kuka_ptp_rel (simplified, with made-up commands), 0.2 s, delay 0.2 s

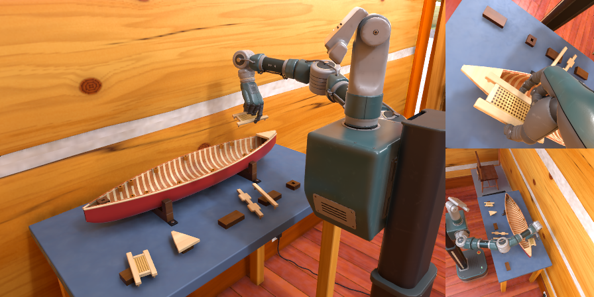R joints 107 30 -104 47 -69 109 27, 645 -262 211, 38 -6 -92, -91 15 -39, 38, tips 15 11 124, 15 83 125, 6 45 62, -10 43 56, -22 42 51. Torso joints 666. Base. Camera -299 711 650, 69 -60 -40, -66 -75 -3

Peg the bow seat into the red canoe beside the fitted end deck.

PTP_REL {A1 -0.83, A2 0.87, A3 1.66, A4 0.74, A5 3.24, A6 -1.84, A7 8.34}
GRIP(22.9)
